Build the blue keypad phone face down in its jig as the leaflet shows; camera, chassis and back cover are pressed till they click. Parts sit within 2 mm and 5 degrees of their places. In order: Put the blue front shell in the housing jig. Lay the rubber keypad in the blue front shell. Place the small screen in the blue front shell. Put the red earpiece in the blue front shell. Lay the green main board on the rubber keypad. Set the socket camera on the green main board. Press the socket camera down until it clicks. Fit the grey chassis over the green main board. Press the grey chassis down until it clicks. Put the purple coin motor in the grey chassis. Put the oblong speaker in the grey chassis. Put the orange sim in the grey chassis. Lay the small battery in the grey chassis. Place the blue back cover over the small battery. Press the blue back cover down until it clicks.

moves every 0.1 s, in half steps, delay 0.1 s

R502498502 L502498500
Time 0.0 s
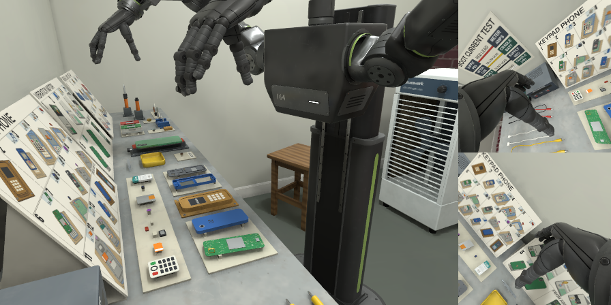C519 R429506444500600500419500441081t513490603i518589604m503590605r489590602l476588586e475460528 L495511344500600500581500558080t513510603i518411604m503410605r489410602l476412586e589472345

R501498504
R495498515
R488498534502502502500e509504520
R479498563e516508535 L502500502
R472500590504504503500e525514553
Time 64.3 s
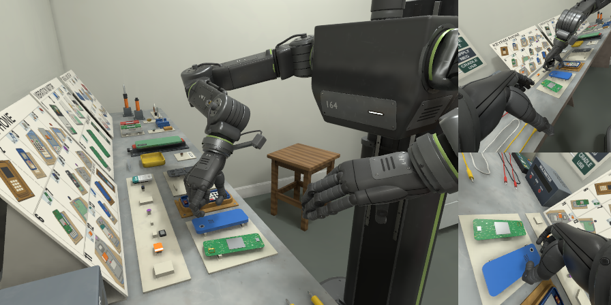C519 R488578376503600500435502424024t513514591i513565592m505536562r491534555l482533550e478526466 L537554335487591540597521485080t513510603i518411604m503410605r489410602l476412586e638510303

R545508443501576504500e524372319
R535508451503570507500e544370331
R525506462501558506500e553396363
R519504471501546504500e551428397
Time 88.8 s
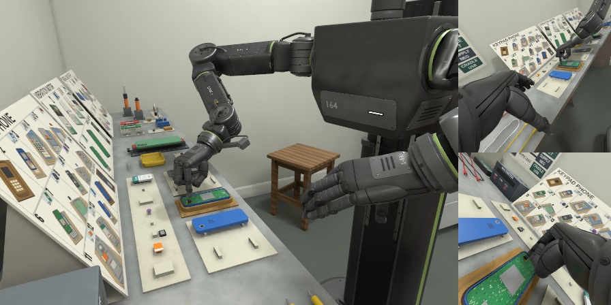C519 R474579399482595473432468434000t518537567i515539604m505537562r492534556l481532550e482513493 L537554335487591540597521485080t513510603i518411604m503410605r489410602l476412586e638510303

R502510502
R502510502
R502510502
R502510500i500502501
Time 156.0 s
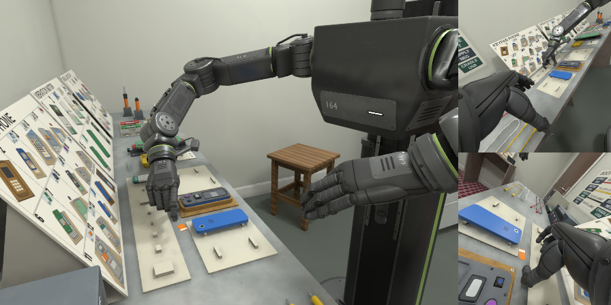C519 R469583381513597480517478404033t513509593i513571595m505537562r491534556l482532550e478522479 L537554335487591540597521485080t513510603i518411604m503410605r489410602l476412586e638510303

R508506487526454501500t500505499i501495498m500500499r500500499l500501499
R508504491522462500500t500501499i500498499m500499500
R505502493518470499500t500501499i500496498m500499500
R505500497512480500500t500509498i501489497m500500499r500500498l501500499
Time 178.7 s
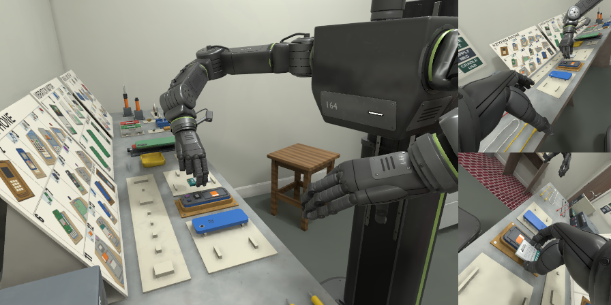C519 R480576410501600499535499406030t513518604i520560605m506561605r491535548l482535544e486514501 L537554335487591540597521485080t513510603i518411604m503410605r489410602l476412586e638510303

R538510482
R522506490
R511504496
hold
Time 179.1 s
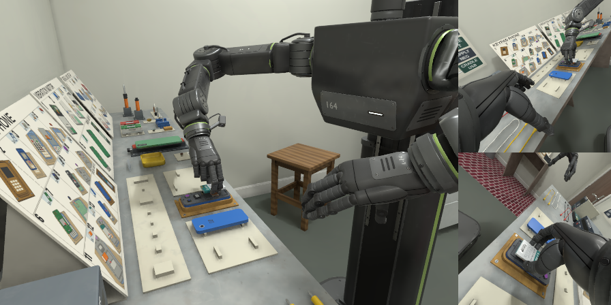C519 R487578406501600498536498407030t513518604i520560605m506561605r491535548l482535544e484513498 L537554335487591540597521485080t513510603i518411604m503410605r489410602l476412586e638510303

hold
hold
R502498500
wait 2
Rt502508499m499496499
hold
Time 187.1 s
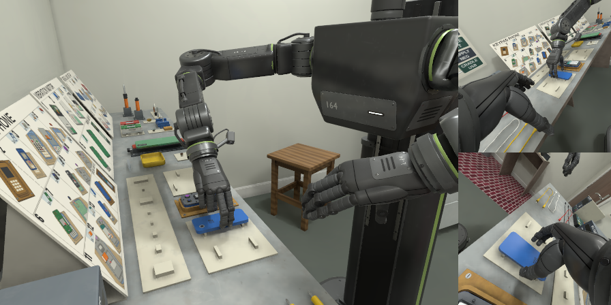C519 R492582379501600499536499407056t513505604i520574606m505574605r491534555l482533550e477516471 L537554335487591540597521485080t513510603i518411604m503410605r489410602l476412586e638510303

R502508502
hold
R500504502
R500502502
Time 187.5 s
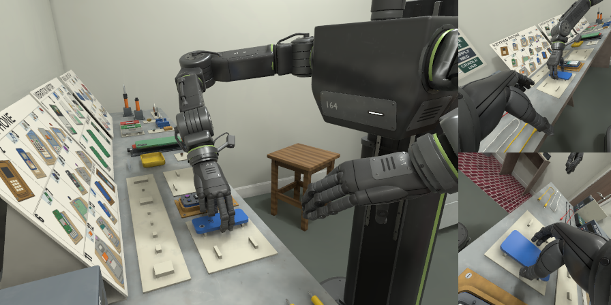C519 R492584379501600499536499407056t513505604i520574606m505574605r491534555l482533550e477517471 L537554335487591540597521485080t513510603i518411604m503410605r489410602l476412586e638510303

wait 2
Rt500504500i500498500m500497500
Rt500506500i500496500m500495500
hold
Rt500505500i500496500m500495500
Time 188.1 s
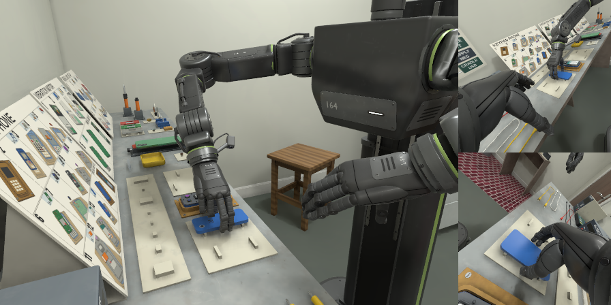C519 R492584379501600499536499407051t513508604i520572606m505571605r491534555l482533550e477517471 L537554335487591540597521485080t513510603i518411604m503410605r489410602l476412586e638510303

Rt500504500i500495500m500495500
Rt499499500m501500500
Rt499500500i499500500m500499500
Rt500506499i499499499m500498499r500500499l500500499
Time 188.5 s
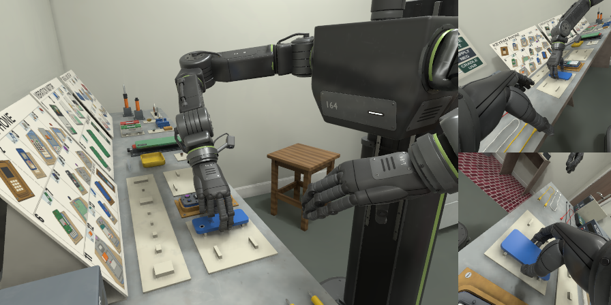C519 R492584379501600499536499407046t513510605i520568606m505568606r491534555l482533550e477517471 L537554335487591540597521485080t513510603i518411604m503410605r489410602l476412586e638510303

Rt501512499i499497500m500495499r500500497l501500498
Rt501510499
R502498502t501509499i500495500m500494499l501500498
R502494502r500500498l501500498
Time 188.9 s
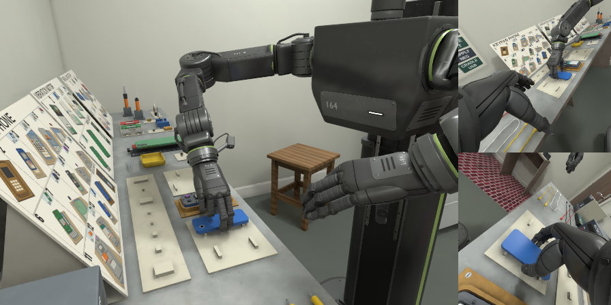C519 R492584379501600499536499407044t513512604i519569606m505568605r491534553l482533549e477517471 L537554335487591540597521485080t513510603i518411604m503410605r489410602l476412586e638510303

R502488502r500500498e498486498
R502478502r500500498l500500498e498482500
R499470504
R495460517m500495499r500500498l500500498
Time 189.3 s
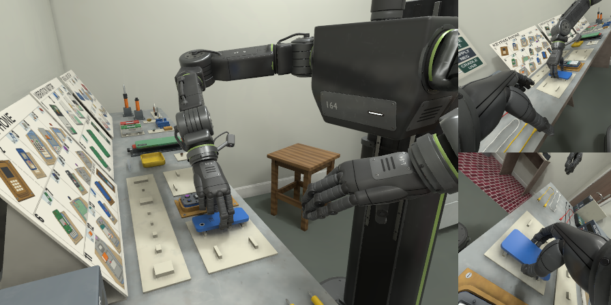C519 R492583379501600499536499407044t513511604i520568606m505568605r492534551l483533546e477516471 L537554335487591540597521485080t513510603i518411604m503410605r489410602l476412586e638510303

R487454536
R479462563
R471478584r500501498l500501499
R467498594
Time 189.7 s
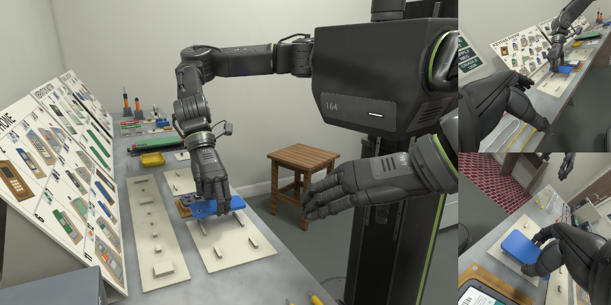C519 R490576383501600499536499407044t513511604i520568606m505568605r492534549l482533545e477513476 L537554335487591540597521485080t513510603i518411604m503410605r489410602l476412586e638511303

R467512592e524506583
R469520580500498500500e523508567
R476520565t500509499r500501499l500501499e519504552
R484516546
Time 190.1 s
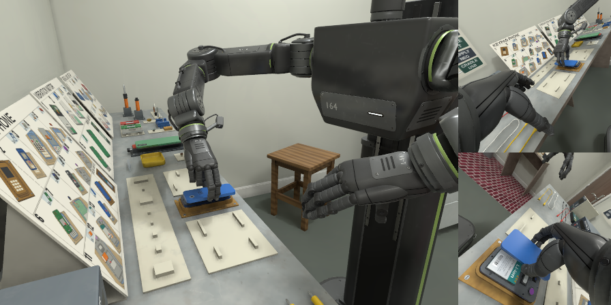C519 R485577398501600498536498407044t513511604i520568606m505568605r492534548l482534544e481513490 L537554335487591540597521485080t513510603i518411604m503410605r489410602l476412586e638510303

R490510531
hold
hold
hold
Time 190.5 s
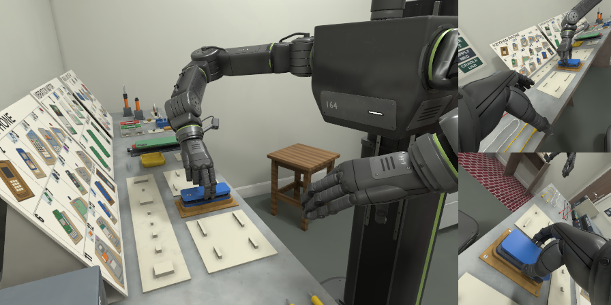C519 R482579404501600498537498407044t513511604i520568606m505568605r492535547l482535543e483514495 L537554335487591540597521485080t513510603i518411604m503410605r489410602l476412586e638510303

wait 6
R502502502
R499504504500498500500
R499506504
R500506502
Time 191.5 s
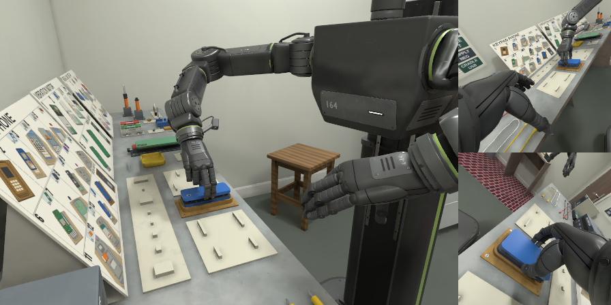C519 R482580404501600499537499407044t513511604i520568606m505568605r492535547l482535543e483514495 L537554335487591540597521485080t513510603i518411604m503410605r489410602l476412586e638510303

R502506502
hold
R502502502
hold
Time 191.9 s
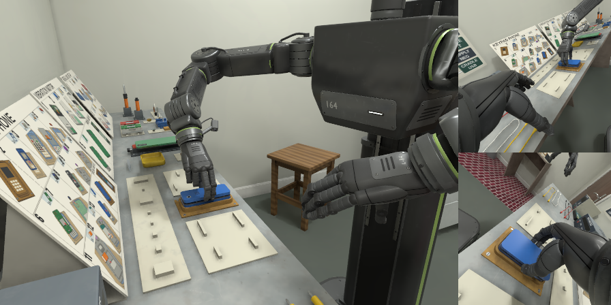C519 R482581404501600499538499407044t513511604i520568606m505568605r492535547l482535543e483515495 L537554335487591540597521485080t513510603i518411604m503410605r489410602l476412586e638510303

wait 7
Rt500505500i500498500m500497500
Rt499500500i500499500m500499500
Rt500499500i500501500m500501500
Rt500499500i500502500m500502500
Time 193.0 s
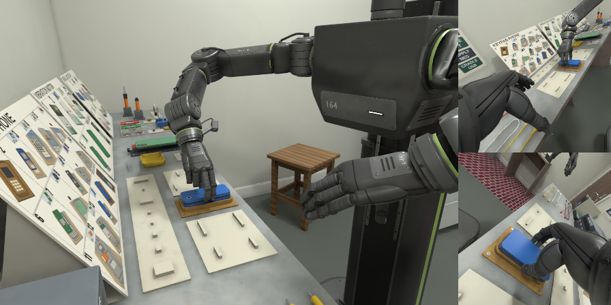C519 R482581404501600499538499407045t513510604i520568606m505568606r492535547l482535543e483515495 L537554335487591540597521485080t513510603i518411604m503410605r489410602l476412586e638510303

Rt500498500i500503500m500503500
Rt500497500i500503500m500503500
Rt500496500i500503500m500503500r500500501l500500501
Rr500498503l500500502
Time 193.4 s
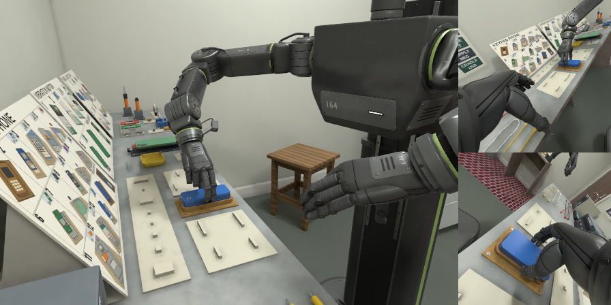C519 R482581404501600499538499407051t513508604i520571606m505571605r492535547l482535543e483515495 L537554335487591540597521485080t513510603i518411604m503410605r489410602l476412586e638510303

Rr500499505l501498504
Rm500501500r500499503l501497504
R502498500r500500502l501499504
R502492500r500500502l500500503
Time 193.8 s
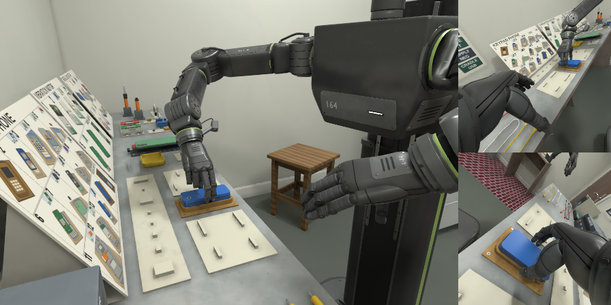C519 R482581404501600499538499407055t513505604i520573606m505573605r492534551l482533547e483515495 L537554335487591540597521485080t513510603i518411604m503410605r489410602l476412586e638510303

R502484500
R502476502r500500502
R502472502r500500502
R502476502
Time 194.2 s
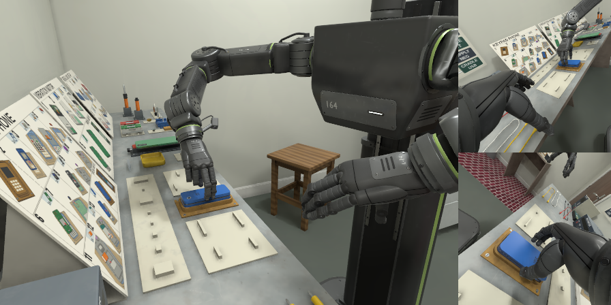C519 R482578404501600499538499407055t513505604i520573606m505573605r492534554l482533549e483514495 L537554335487591540597521485080t513510603i518411604m503410605r489410602l476412586e638510303

R500482500r500500502
Rr500500501
R500494500
hold
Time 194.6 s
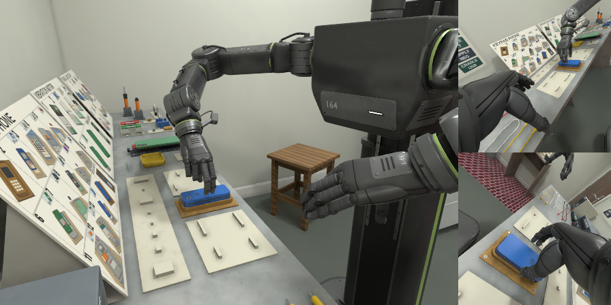C519 R482576404501600499538499407055t513505604i520573606m505573605r492534555l482533550e483513496 L537554335487591540597521485080t513510603i518411604m503410605r489410602l476412586e638510303

R502498502
hold
Ri500501500
Rt513508501i500508499m500504500r500500501
Rt535525496i501519496m500514500r499500514l501498504
Rt546546482i502538483m499533496r496522541l497505524
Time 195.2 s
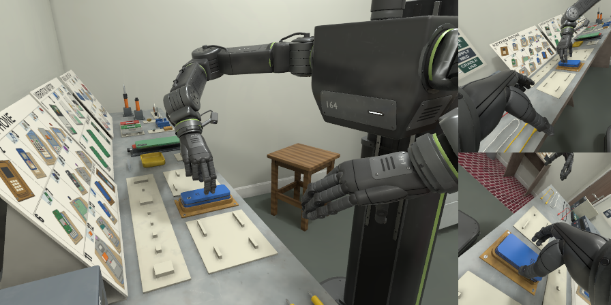C519 R482576404501600499538499407055t520509605i520577605m505575606r492534556l482533550e483513496 L537554335487591540597521485080t513510603i518411604m503410605r489410602l476412586e638510303

Rt533560467i502538479m498546485r492566539l490535537
Rt498562461i501525483m498539481r494583514l480563522
Rt486541472i501510491r497564489l485561501
Rt487519486i500502498m500504496r501527485l496539486
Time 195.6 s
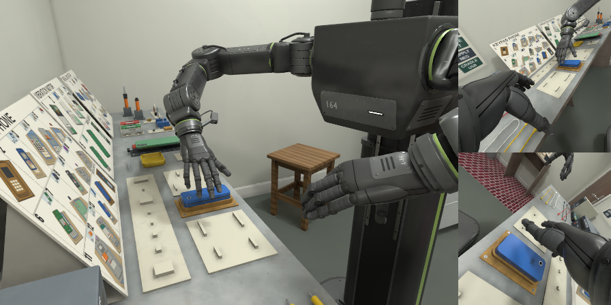C519 R482576404501600499538499407032t558576570i522617585m504624591r485603597l466577588e483513496 L537554335487591540597521485080t513510603i518411604m503410605r489410602l476412586e638510303

Rt497502499i497492508m500492506r501508493l501510493
Rt499488508i492467521m499460518r501485509l502498501
Rt492476512i493440523m500425501r503441511l506467512
Rt480465507i496434512m501425473r505420483l512440496
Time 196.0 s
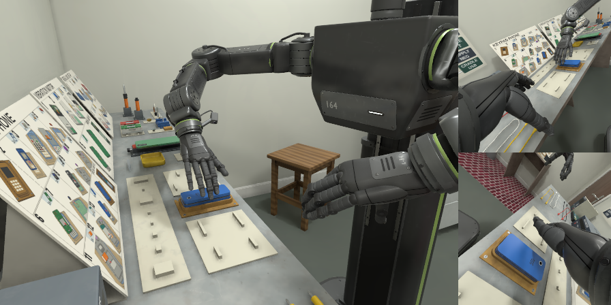C519 R482576404501600499538499407008t548580569i517599599m503601603r486608593l467596579e483513496 L537554335487591540597521485080t513510603i518411604m503410605r489410602l476412586e638510303

Rt473464497i499456502m502452461r505437461l513442473
Rt479473493r503473460l505466466
Rt488485495l504492476
Rt495495498i500498500m501499494r500500493l503500491
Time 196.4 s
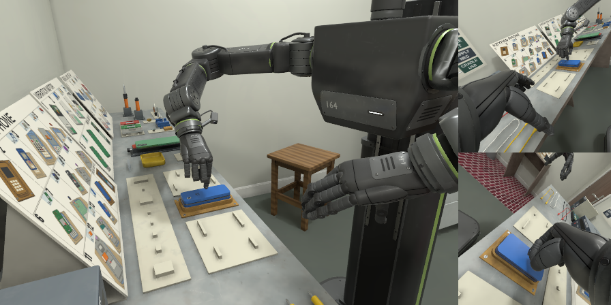C519 R482576404501600499538499407000t522541569i514545606m505537567r492534560l480532556e483513496 L537554335487591540597521485080t513510603i518411604m503410605r489410602l476412586e638510303

Rt497498499i500495499l501500496
R502500502494500497500
R500502502491502494500m500500499r500500499
R499502504484502489500
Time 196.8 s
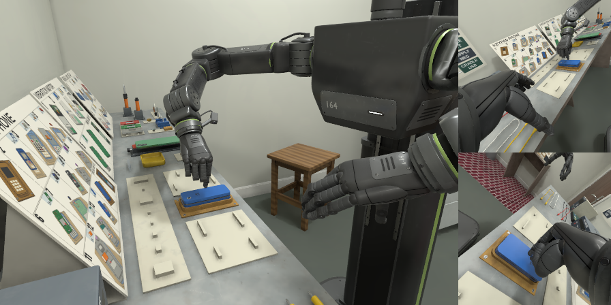C519 R482576404501600498538497407000t518538568i514540605m505537563r491534556l481533550e483513496 L537554335487591540597521485080t513510603i518411604m503410605r489410602l476412586e638510303

R499504506478504486500t500499500
R499506506473504481500
R497508506469504480500
R495508505471504481500
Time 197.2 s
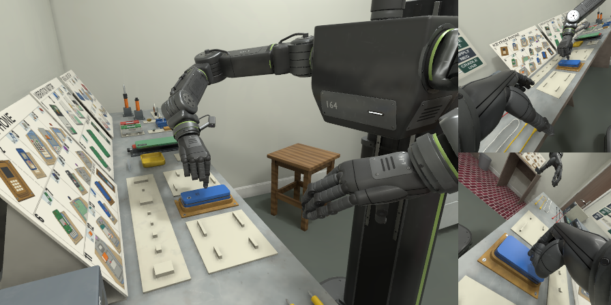C519 R482576404509599486535484408000t517537568i514540604m505537563r491534555l481532550e485516499 L537554335487591540597521485080t513510603i518411604m503410605r489410602l476412586e638510303

R495508505475504483500
R497510506482502489500
R499512504
R502512502
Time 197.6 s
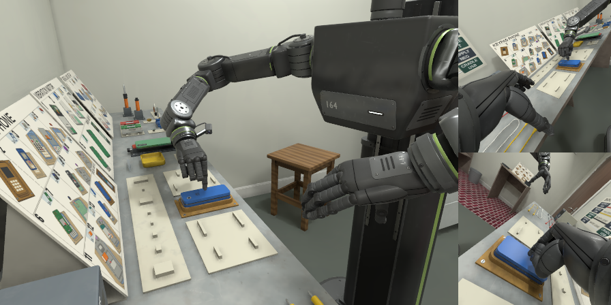C519 R482578404517595473532469411000t517537568i514540604m505537563r491534555l481532550e487521502 L537554335487591540597521485080t513510603i518411604m503410605r489410602l476412586e638510303

R502512500
R502510500
R502508500
R502508502i500499500
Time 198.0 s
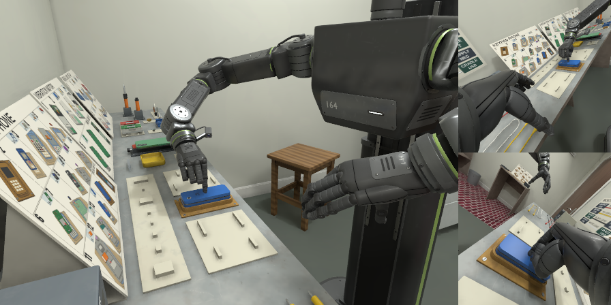C519 R482579404518594472532467411000t517537568i515540604m505537563r491534555l481532550e488523503 L537554335487591540597521485080t513510603i518411604m503410605r489410602l476412586e638510303

R502512502
R502514500i500499500
R502516500i500501500
R502518500
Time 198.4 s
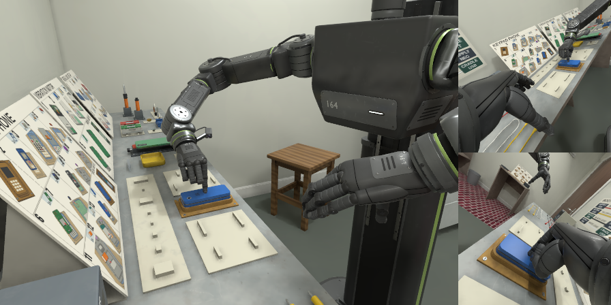C519 R482580404518594471532467411000t517537568i515540604m505537563r491534555l481532550e488523503 L537554335487591540597521485080t513510603i518411604m503410605r489410602l476412586e638510303

R502520502
R502520502i500499500
hold
R502514500i500499500
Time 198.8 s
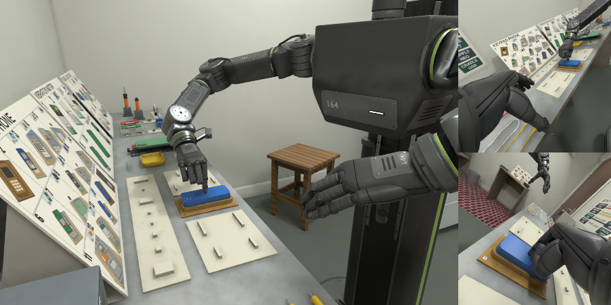C519 R482580404518594471531467411000t517537568i514540605m505537563r491534555l481532550e488524502 L537554335487591540597521485080t513510603i518411604m503410605r489410602l476412586e637510303

R502506500i500501500
R502496500
R502486500e498486502
R502474500
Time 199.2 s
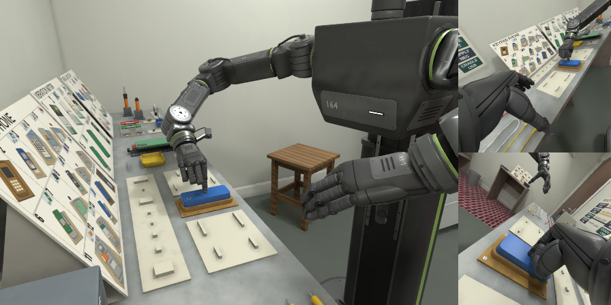C519 R482580404518594472532467411000t517537568i515539604m505537563r491534555l481532550e488524502 L537554335487591540597521485080t513510603i518411604m503410605r489410602l476412586e637510303

R504464503
R504466503i500502501
R502472502i500501501
hold
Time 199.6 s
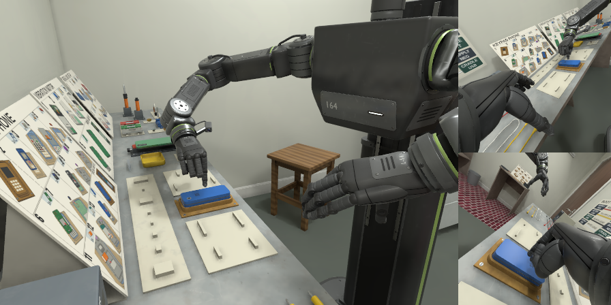C519 R482575404518594472532467411000t517537568i515539604m505537563r491534555l481532550e488521503 L537554335487591540597521485080t513510603i518411604m503410605r489410602l476412586e638510303

R500490500
R502496500
hold
hold
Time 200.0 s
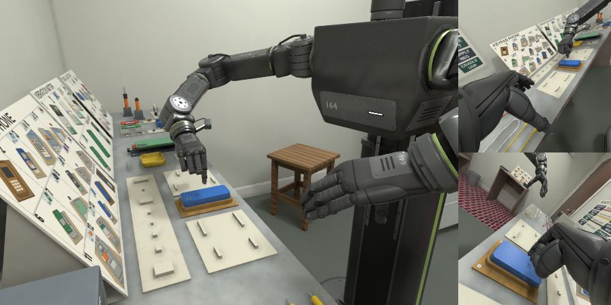C519 R482574404518594472532467411000t517537568i515540604m505537563r491534555l481532550e488520504 L537554335487591540597521485080t513510603i518411604m503410605r489410602l476412586e638510303

hold
R506484509506504503500
R511466518513508506500
R519440530522512512500
R526422539528514515500
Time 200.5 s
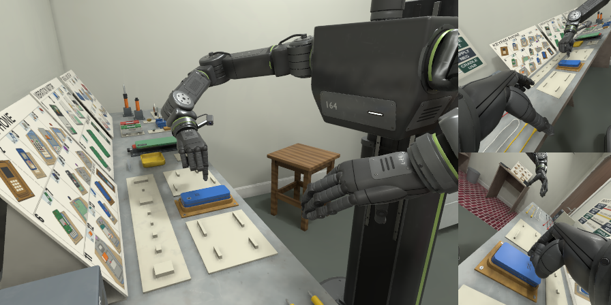C519 R482571406515596475530471409000t517537568i515540604m505537563r491534555l481532550e488519505 L537554335487591540597521485080t513510603i518411604m503410605r489410602l476412586e638510303

R527414543531516518500
R526416545531518518500
R522428538528516515500
R519442532522514512500
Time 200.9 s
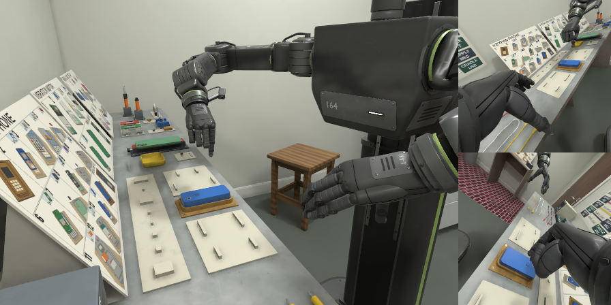C519 R486558413505599490524489403000t517537568i515540604m505537563r491534555l481532550e492511510 L537554335487591540597521485080t513510603i518411604m503410605r489410602l476412586e638510303

R512460522517508507500
R509472516511506504500
hold
hold
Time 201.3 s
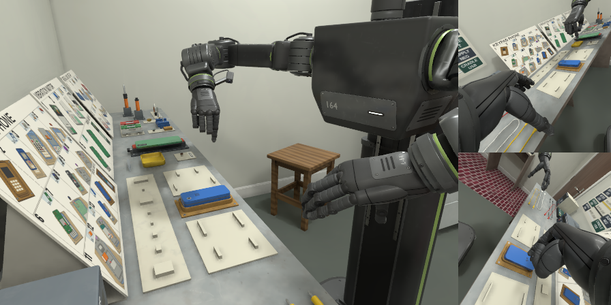C519 R488552417500600499519499402000t517537568i515540604m505537563r491534555l481532550e493508513 L537554335487591540597521485080t513510603i518411604m503410605r489410602l476412586e638510303

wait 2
Ri500501500
Rt500501506i499508502m500500503r500500501
Rt499493524i499524504m499504518r500499511l500499504
Rt496473535i501537502m498522536r499506532l500500522
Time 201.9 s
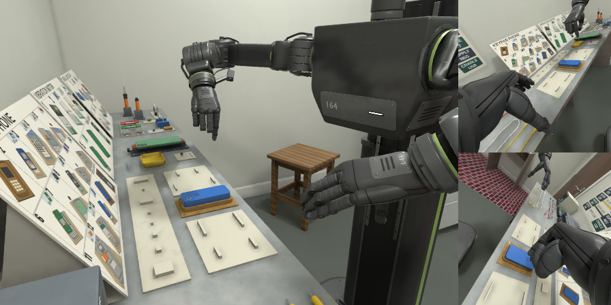C519 R488551417500600500518500402000t517537569i515542605m505537563r491534556l481532550e493507513 L537554335487591540597521485080t513510603i518411604m503410605r489410602l476412586e638510303

Rt496457529i503535499m498543538r498537545l498521539
Rt497461514i504528496m499544524r498552535l495551532
Rt499475501m500529507r499545515l493553514
Rt499490498i501507498m500516500r500526500l498533498
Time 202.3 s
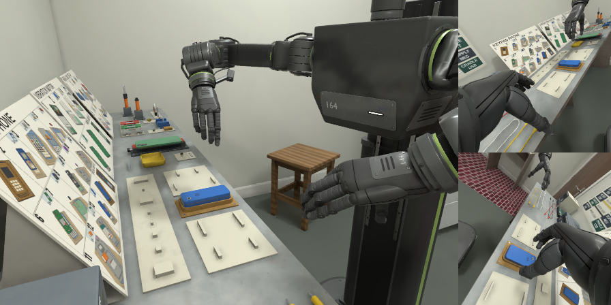C519 R488551417500600500518500402065t513500606i517582606m503573606r489563602l479551590e493507513 L537554335487591540597521485080t513510603i518411604m503410605r489410602l476412586e638510303

Rm500508499r500512498l500512496
Rl501505497
hold
Rt500499500
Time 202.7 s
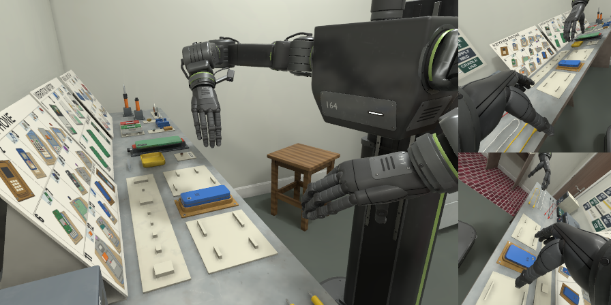C519 R488551417500600500518500402081t513490603i518589604m503589605r489590602l477585587e493507513 L537554335487591540597521485080t513510603i518411604m503410605r489410602l476412586e638510303

hold
hold
hold
hold
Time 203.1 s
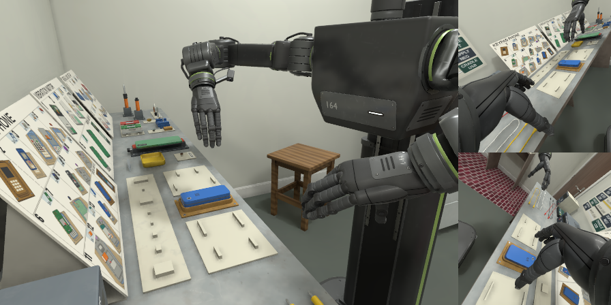C519 R488551417500600500518500402081t512489603i518589604m503589605r489590602l477585587e493507513 L537554335487591540597521485080t513510603i518411604m503410605r489410602l476412586e638510303

hold
hold
